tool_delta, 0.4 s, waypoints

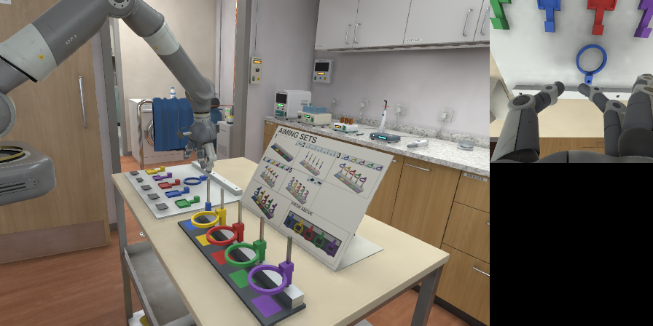R -135 344 1077, 7 100 7, -54 -2 84, 25, tips 0 -25 175, 30 119 162, 0 23 178, -30 125 157. Base. Camera 431, 1 29 96, 100 -5 0

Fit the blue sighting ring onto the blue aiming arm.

R486547516500499500501t500500500i500506494m500500500r500500500 B500500500
